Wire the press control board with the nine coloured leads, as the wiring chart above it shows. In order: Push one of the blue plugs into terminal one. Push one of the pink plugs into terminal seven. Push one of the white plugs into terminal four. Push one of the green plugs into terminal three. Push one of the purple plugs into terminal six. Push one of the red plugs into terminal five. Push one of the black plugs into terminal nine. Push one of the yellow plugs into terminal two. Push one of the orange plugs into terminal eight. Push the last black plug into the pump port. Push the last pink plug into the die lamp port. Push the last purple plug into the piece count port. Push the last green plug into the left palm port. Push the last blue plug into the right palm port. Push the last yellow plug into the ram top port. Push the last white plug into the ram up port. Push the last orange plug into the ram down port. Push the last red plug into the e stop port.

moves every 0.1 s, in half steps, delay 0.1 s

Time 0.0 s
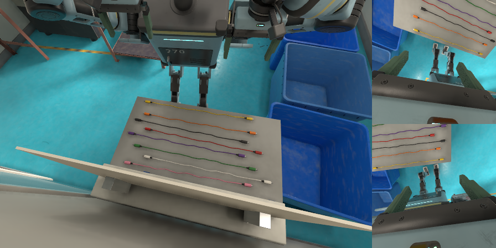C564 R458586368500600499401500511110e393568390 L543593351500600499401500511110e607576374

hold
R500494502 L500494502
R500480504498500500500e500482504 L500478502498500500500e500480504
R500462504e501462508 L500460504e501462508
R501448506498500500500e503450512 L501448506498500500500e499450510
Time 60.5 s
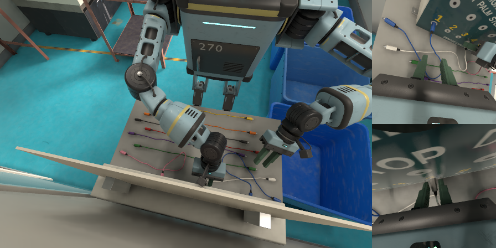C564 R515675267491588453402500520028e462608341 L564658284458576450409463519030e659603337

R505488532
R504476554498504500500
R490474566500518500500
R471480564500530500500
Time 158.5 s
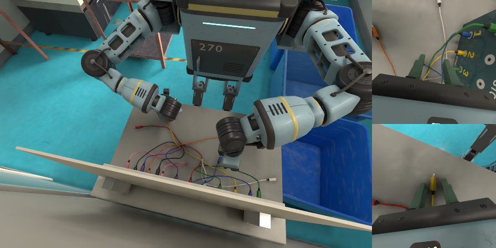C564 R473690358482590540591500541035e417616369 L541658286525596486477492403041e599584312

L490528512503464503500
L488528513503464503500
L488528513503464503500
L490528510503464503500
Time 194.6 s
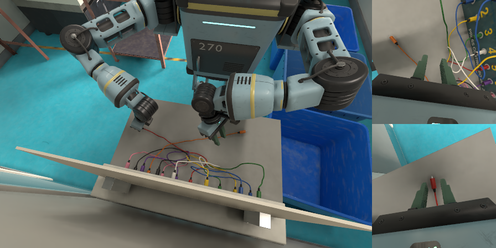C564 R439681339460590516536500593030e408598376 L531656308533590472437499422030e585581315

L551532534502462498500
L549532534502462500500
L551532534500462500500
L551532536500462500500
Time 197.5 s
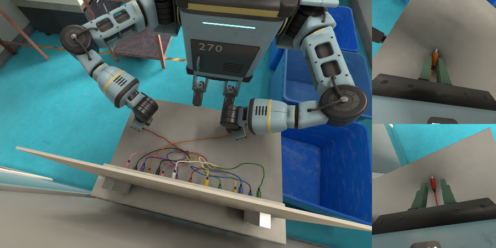C564 R439681339460590516536500593030e408598376 L562689328544590506515499401012e605603312

L491470496502512502500
L483450489500520500500
L479444486500530500500
L474446483500536500500
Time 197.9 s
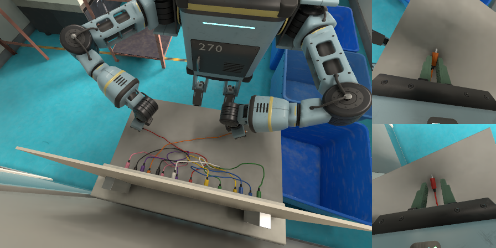C564 R439681339460590516536500593030e408598376 L560683328543590503507500400012e604600312

L471448480500536500500
L467450479500536500500
L464452477500536500500
L464456477500536500500
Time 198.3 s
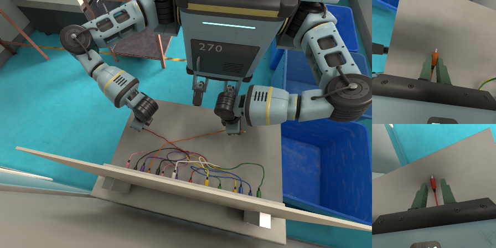C564 R439681339460590516536500593030e408598376 L554672323543590491480500402012e600592312

L462456478500538500500
L460454476500538500500e477462507
L460454476500536500500e479462507
L460458476500536500500
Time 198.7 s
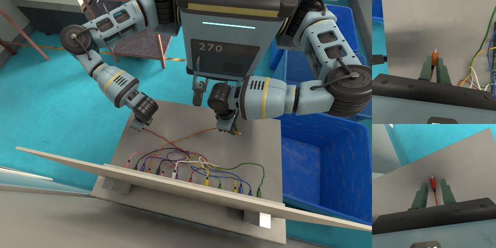C564 R439681340460590516536500593030e408598376 L546662319539590480453500412012e594584313

L459464474500536500500
L454462469498536502500
L452468470500538502500
L452472468500538500500
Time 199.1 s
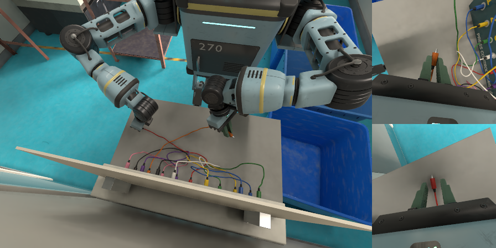C564 R439681339460590516536500593030e408598376 L537653313532590470431500427012e591578314

L449476466498536500500
L449480464500536502500
L449484464500536502500
L447488463500538500500
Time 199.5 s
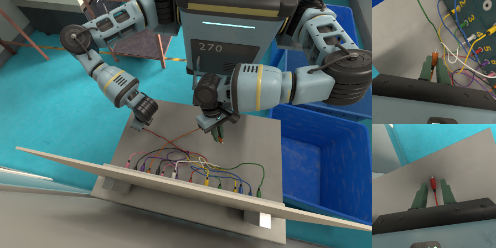C564 R439681340460590516536500593030e408598376 L526647305522590462414500449012e587576315

L447490463498538500500
L448494460500536502500
L450498458500538502500
L453502455500538500500
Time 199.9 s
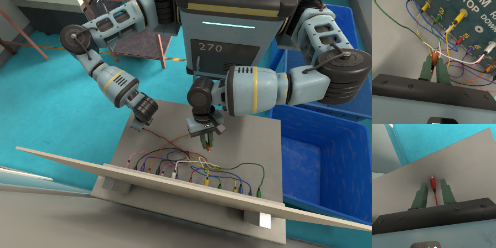C564 R439681340460590516536500593030e408598376 L514645297511590458403500475012e583576316

L459508454498538500500
L463514453498536502500
L468520450500536502500
L475524450500532500500
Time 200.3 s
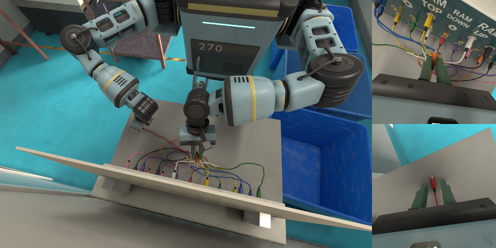C564 R439681339460590516536500593030e408598376 L505647287498590456400500503012e581580315

L484526454500524500500
L491522469500514500500
L497510486
hold
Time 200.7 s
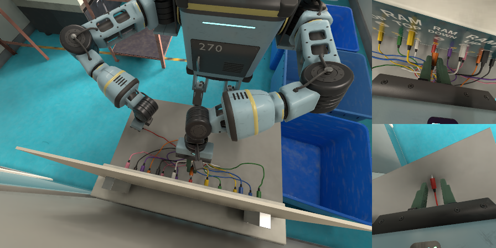C564 R439681339460590516536500593030e408598376 L501652278491590458402500521012e580585315

L500498500
hold
R500506498500502500500 L497498497
R499514494500504500500 L493496489498502500500
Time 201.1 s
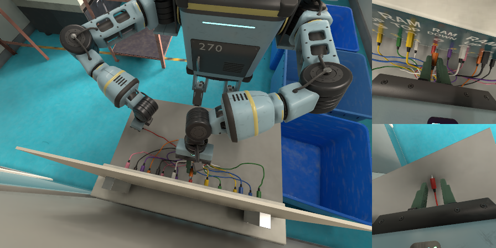C564 R439681339460590516536500593030e408598376 L501652277491590457402500521012e580585315

R500524492 L494498483
R501536494 L496498482
R500536498 L497500484
R498528500 L494500483
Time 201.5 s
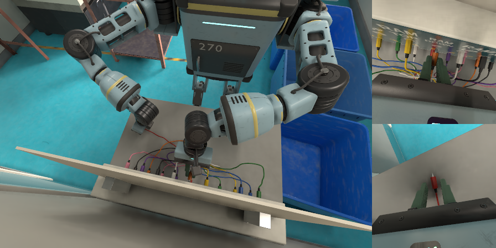C564 R439687338460590517538500593030e409601374 L500651274490590457402500522012e579586315

R500516500500500500470 L494500483
L494498481
R500506500 L492498475
L492498471497502503500
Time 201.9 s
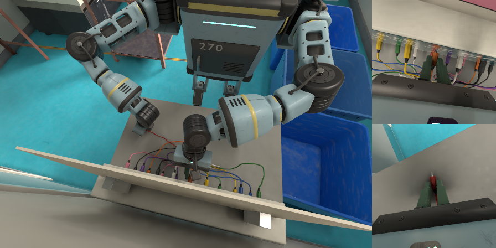C564 R439690338460590516538500592013e410602374 L500651272491590458402501522012e577587316

L491498469
hold
L495498485
L497498497
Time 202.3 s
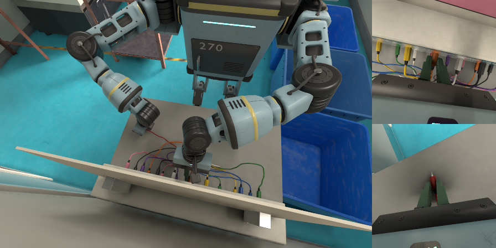C564 R439690338460590516538501593013e410603374 L500651271491591459402500522012e576588316

L498498502
hold
L497498503
hold
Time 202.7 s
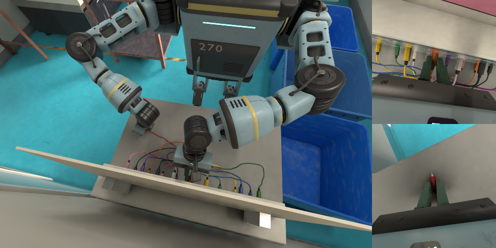C564 R439690338460590517538500592012e410602374 L500652271490590457403500522012e578587315

hold
L495498497
L494498493500500500518
hold
R500502502 L498496500
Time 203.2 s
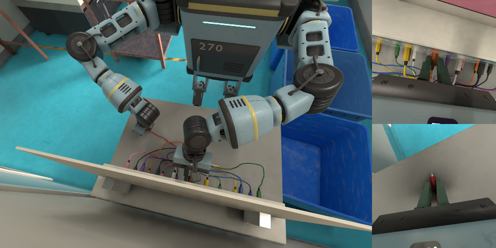C564 R439690338460590517538500592012e410603374 L499651270490590457402500522022e577587316

R508484510500496500500 L509482521
R525464519500490500500 L520460536
R553458527500480500500e508478488 L546450543498496500500e552450497
R579466534500470502500 L575458543500490500500e572450494
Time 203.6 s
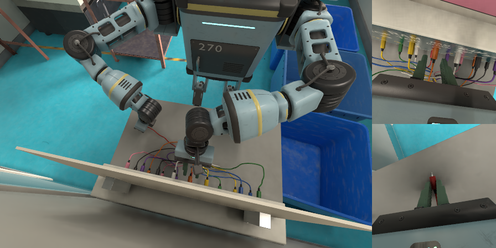C564 R443685341459590514533500594013e409601374 L502646275490589456402500522030e581583315

R595478530500466502500 L597476530502488500500e587464495
R600486527502466500500 L607492519502488500500
R602488518502466500500 L610494515500488500500
R603492510502466500500 L610500517502488500500
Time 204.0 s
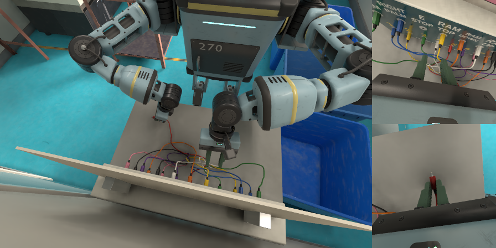C564 R463680347456590504508500600013e417599365 L523640281493589455401499514030e599575314

R604490497500466500500 L608498517502488498500
R604490487500468500500 L608498515500488498500
R602490477500468500500 L608498515500488500500
R602488471500466498500e594494451 L608498515502488500500e595496532
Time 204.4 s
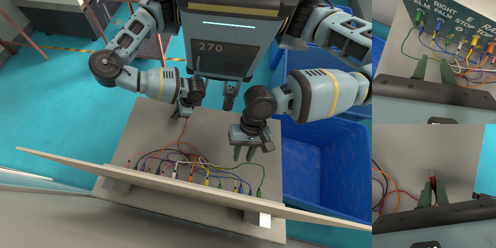C564 R486678347456590493483500599012e434602351 L546640285497589455400499505030e620573317

R601486467500466500500 L606496515500488500500e590498537
R600484461500466500500 L606498517500488500500e590504544
R595478456500466498500 L606498515500488498500
R587468450500466498500 L606498515502488498500
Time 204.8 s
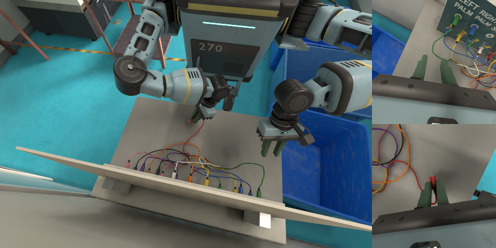C564 R508675339460590482458500591012e455601342 L570639289501589455400499496030e641573325

R575454442500466498500 L606498515502488500500
R565444434500466500500 L604498516500488500500
R554438429500466500500 L583498512
R545434426500466498500 L559500509500496498500
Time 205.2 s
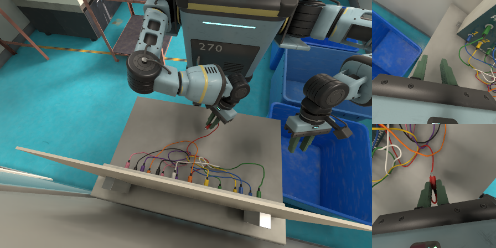C564 R524664326466590472437499577013e467594339 L592639292505589455401499488030e660578339

R536436422500466498500 L530500504
R531440417500464500500
R523448409500464500500 L500500498
R515460402500466498500
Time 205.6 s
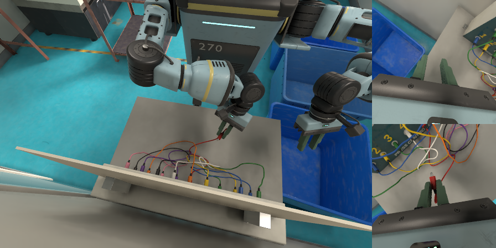C564 R532651309474590465419499558013e471586339 L598639293506589455401500487030e666581345

R506476396500466498500 L500500500
R497492396500466500500
R490514398498466500500
R487530405498468498500
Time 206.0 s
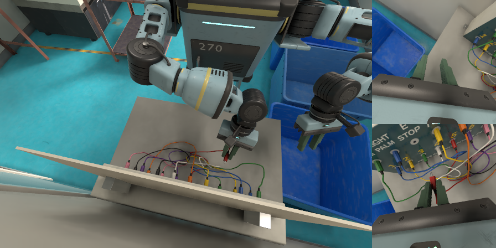C564 R533646287484590460407499536013e472584339 L598639293506589455401500487030e666581345

R487534423500476498500
R488530447500486500500
R494518475
hold
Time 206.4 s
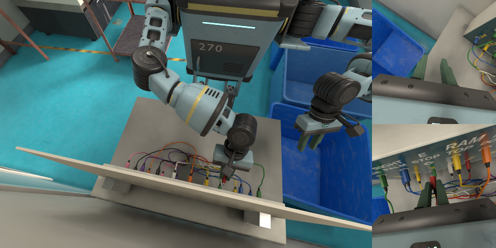C564 R531653272490590458402500522013e473590339 L598639293506589455401500487030e666581345

hold
hold
hold
hold
R498500492500498500500
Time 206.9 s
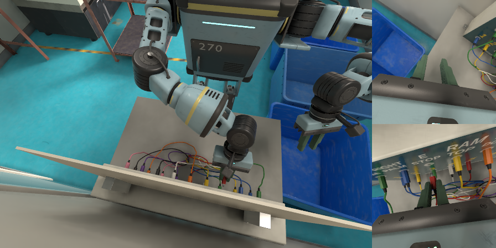C564 R531653272490590457402500522013e473591339 L598639293506589455401500487030e666581345

R497500484498496500500
R498500482
R497500484
R497500484
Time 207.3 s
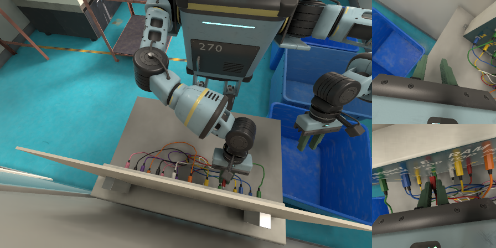C564 R530653269491590457402500520013e474591339 L598639293506589455401500487030e666581345

R496500482
R496500482
R495500479
R494500475
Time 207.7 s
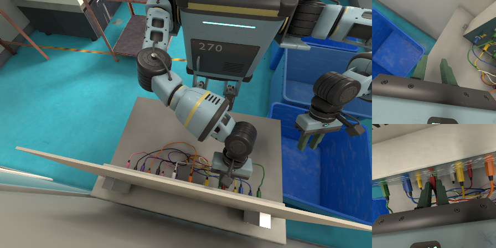C564 R530653266491590457402499520013e476592339 L598639293506589455401500487030e666581345

R494500473
R495500477
R495500479
R497500488
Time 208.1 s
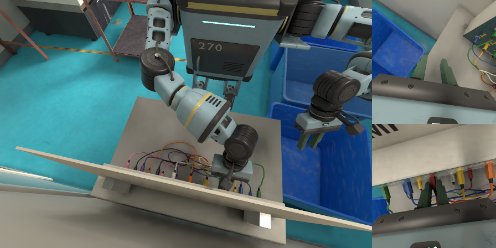C564 R530653265491591459402499520013e478593339 L598638294506589455401500487030e666581345

R500502500
R500502502
hold
hold
